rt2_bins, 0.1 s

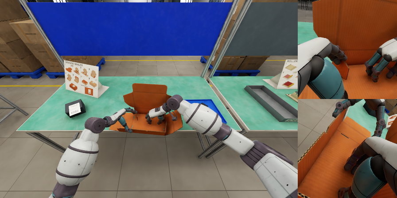R 584 -45 23, 0 0 -100, 14 99 0, 45, tips 21 25 153, 30 91 155, 6 91 155. L 567 114 73, 1 -67 -74, -99 9 -10, 119, tips 22 21 146, 31 -129 153, 5 -131 153. Base. Head 0 45. Camera 168 0 691, 71 0 -71, 0 -100 0

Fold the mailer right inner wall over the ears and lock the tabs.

0 128 128 128 128 128 128 190 128 128 128 128 128 128 128 128 128 129 129 127 128 128 128 0 128 125 129 128 131 129 128 130 129 128 128 128 128 128
